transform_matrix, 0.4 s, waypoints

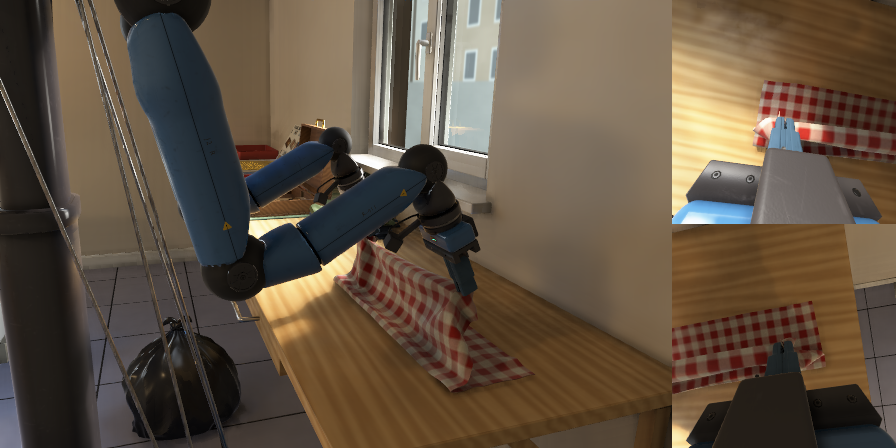R 546 -210 945, 43 -1 -90, -1 -100 1, 3. L 544 180 944, 43 -1 -91, -1 -100 0, 2. Base. Camera 42 -926 1264, 34 91 -25, 94 -34 2
right matrix: 0.904 -0.007 0.427 0.546 -0.004 -1.000 -0.008 -0.210 0.427 0.006 -0.904 0.945; gripper: 0.003
left matrix: 0.905 -0.009 0.425 0.544 -0.007 -1.000 -0.006 0.180 0.425 0.002 -0.905 0.944; gripper: 0.002
base: 0.000 0.000 0.000

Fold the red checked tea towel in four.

right matrix: 0.881 -0.007 0.474 0.509 -0.005 -1.000 -0.006 -0.210 0.474 0.003 -0.881 0.964; gripper: 0.006
left matrix: 0.880 -0.010 0.474 0.506 -0.008 -1.000 -0.006 0.180 0.474 0.001 -0.880 0.963; gripper: 0.000
